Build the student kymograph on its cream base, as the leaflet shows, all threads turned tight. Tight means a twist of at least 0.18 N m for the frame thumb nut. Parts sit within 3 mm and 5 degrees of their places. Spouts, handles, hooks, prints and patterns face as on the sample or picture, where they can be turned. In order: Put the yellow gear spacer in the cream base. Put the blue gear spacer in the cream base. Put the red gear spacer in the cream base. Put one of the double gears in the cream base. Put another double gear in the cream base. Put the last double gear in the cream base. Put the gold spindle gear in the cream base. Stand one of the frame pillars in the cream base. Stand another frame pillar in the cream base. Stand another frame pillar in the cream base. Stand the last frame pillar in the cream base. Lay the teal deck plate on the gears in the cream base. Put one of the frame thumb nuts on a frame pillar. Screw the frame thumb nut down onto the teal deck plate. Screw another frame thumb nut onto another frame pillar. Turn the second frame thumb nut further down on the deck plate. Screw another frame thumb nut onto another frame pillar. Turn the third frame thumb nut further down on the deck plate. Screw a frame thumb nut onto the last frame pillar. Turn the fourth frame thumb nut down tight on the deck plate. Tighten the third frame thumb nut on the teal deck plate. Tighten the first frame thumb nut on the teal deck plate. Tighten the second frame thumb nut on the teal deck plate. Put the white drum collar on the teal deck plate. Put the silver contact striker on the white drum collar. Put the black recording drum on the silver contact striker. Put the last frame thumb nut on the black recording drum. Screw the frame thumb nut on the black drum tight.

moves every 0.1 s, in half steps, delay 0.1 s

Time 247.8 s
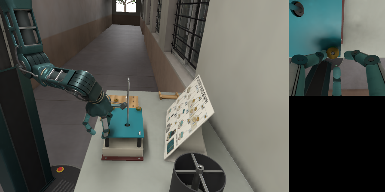C526 R464611394501600500455500411043t500465654i523513652m476514652e402552413

R552502511t500509498i502501501
R530500536
R502498549
R478500553t500499500m507496499
R462500539m509495498
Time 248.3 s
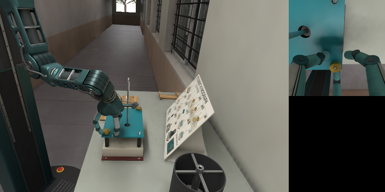C526 R472611398500600499455499411044t500473652i524514652m468518654e405551414

R454502507
R453502479m501499500
R462504456i493496498
R483502449i490494497
R518498456
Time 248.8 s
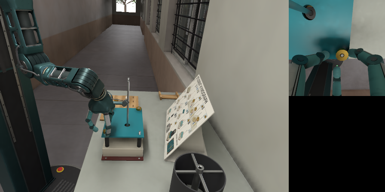C526 R462611397501600499455499411041t500472652i526515653m476514652e398553416

R543498473i499499500
R560498491
R554502511t500509498
R529502534i501501500
R504498548t500501500m501499500
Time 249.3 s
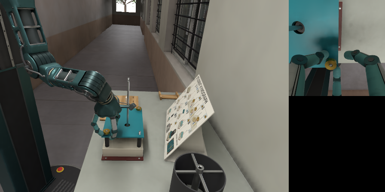C526 R472611394500600498455499411040t500471652i524514652m474515653e406551412

R478500553m507496498
R463502540t500499500m509495497
R455502509t500499500m504497499
R455502478m501500500
R462504456i493496499
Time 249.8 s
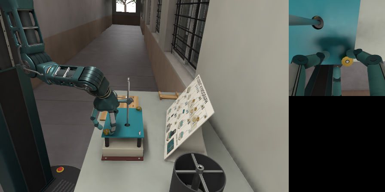C526 R466611402502600498455499411045t500472652i532519654m477514652e397553417

R483502449i490494498
R518498456
R543498473i499499499
R560498491t500505499i501500500
R554502511t500509498
